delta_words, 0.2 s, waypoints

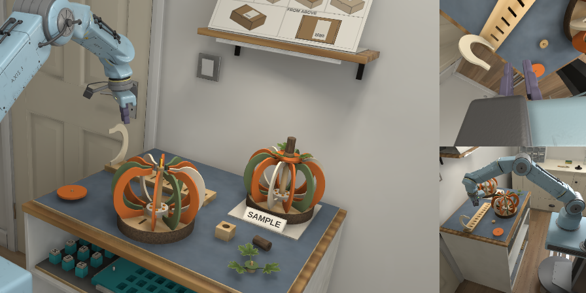R -237 389 1229, 15 99 7, 45 0 -89, 16. Base. Camera 610, 4 34 94, 99 -12 0

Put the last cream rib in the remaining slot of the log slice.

R left 26 down 13 away 50 ccw 20 B500500500
